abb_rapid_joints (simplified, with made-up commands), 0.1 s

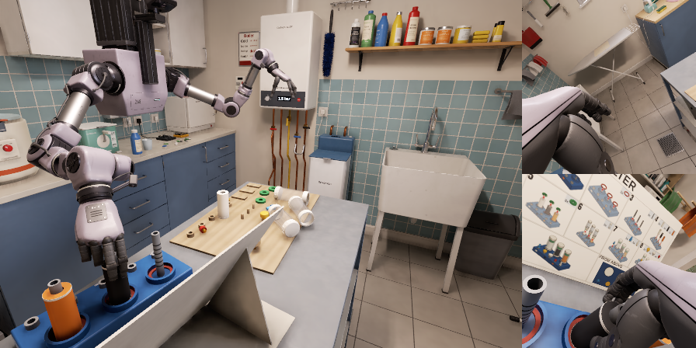R joints 14 49 80 25 -64 34, 508 -663 129, 0 -4 -100, 79 -62 3, 45, tips 15 17 124, 23 77 125, 5 77 125, -11 40 65, -27 38 59. L joints 57 26 95 27 -115 2, 592 425 424, 0 0 -100, -100 0 0, 96, tips 15 12 123, 26 -105 124, 5 -106 125, -16 -106 122, -40 -102 103. Torso joints 795. Base. Camera 935 -1012 496, -29 90 -33, 95 31 1
T_ROB_R: MoveAbsJ [13.7,48.5,79.6,25.4,-64.4,33.6], v10, fine, tool0;
T_ROB_R: g_MoveTo 45.0;
T_ROB_R: Set_thumb [15.1,16.9,124.3];
T_ROB_R: Set_index [23.2,76.9,125.2];
T_ROB_R: Set_middle [5.0,76.9,125.4];
T_ROB_R: Set_ring [-11.3,40.2,65.4];
T_ROB_R: Set_little [-27.2,38.1,58.8];
T_ROB_L: MoveAbsJ [57.4,26.3,95.0,27.3,-114.9,2.4], v10, fine, tool0;
T_ROB_L: g_MoveTo 96.0;
T_ROB_L: Set_thumb [15.0,12.0,123.1];
T_ROB_L: Set_index [25.9,-105.4,124.4];
T_ROB_L: Set_middle [5.0,-106.2,125.3];
T_ROB_L: Set_ring [-16.1,-106.3,121.7];
T_ROB_L: Set_little [-39.7,-102.0,103.2];
Set_torso [795.3];
Set_base [0.0,0.0,0.0];

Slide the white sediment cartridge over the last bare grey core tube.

T_ROB_R: MoveAbsJ [14.1,50.9,82.4,27.3,-67.5,34.4], v150, fine, tool0;
T_ROB_R: g_MoveTo 44.9;
T_ROB_R: Set_thumb [15.3,17.0,124.3];
T_ROB_R: Set_index [23.1,76.5,125.1];
T_ROB_R: Set_middle [5.0,77.6,125.4];
T_ROB_R: Set_ring [-11.3,40.1,66.2];
T_ROB_R: Set_little [-27.5,38.2,58.5];
Set_base [-0.3,-0.2,0.0];
